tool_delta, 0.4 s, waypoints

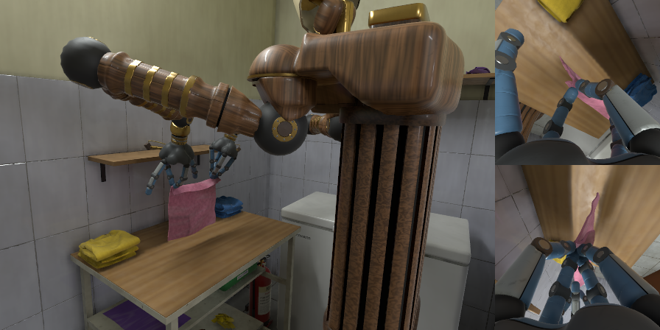R -151 279 1319, -40 92 -5, 21 4 -98, 8, tips 0 -18 179, 9 2 181, -3 10 183, -4 -4 181. L -289 280 1131, -19 94 27, -78 -31 55, 1, tips 0 8 179, 115 0 177, 0 -12 179, -115 0 177. Base. Camera 592, 0 17 98, 100 -3 0

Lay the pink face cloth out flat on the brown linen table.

R496494506502498499492t500508496i483498491m504480489r516504492 L501508507496500500499t500492496i500500500m500512493r500500500 B500500500
